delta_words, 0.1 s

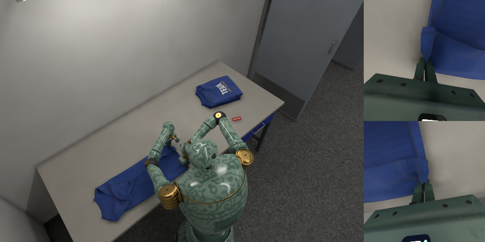R -7 1527 836, -5 100 -4, 79 7 61, 5. L -138 1526 1010, -5 100 -4, -79 -7 -61, 5. Base. Camera 2342, -2 77 63, 100 3 0

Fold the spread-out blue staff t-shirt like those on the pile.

R left 1 down 4 tipaway 0 close 5 L left 1 down 3 tipaway 0 close 5 B500500500
